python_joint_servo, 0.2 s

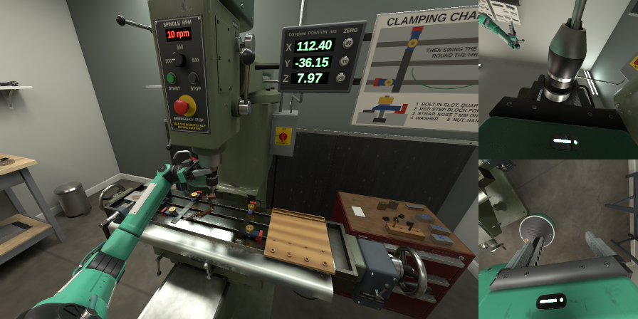R joints 162 71 -124 110 -57 115 -140, 392 -422 381, 0 0 -100, 0 -100 0, 110. L joints 23 49 10 81 146 -79 -68, 589 462 249, 31 -91 29, 95 32 0, 54. Torso joints 675. Base. Head 32 24. Camera 132 50 551, 77 48 -41, 53 -85 0
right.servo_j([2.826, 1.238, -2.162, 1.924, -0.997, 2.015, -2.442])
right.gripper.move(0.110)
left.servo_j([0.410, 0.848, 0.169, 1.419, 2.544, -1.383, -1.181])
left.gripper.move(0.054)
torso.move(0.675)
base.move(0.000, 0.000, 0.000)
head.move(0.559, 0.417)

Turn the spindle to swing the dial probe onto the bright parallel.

right.servo_j([2.825, 1.238, -2.162, 1.924, -0.998, 2.014, -2.443])
left.servo_j([0.257, 0.835, 0.284, 1.582, 2.467, -1.139, -1.182])
left.gripper.move(0.044)
